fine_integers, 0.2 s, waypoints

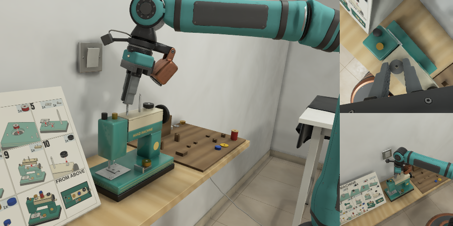R 528 354 237, 9 19 -98, 91 -42 0, 23. Base. Camera -19 846 405, 61 -75 -27, -76 -65 7
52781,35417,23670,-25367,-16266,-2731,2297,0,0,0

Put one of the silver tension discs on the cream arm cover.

52708,35373,22435,-25392,-16260,-2569,1311,2,31,-2
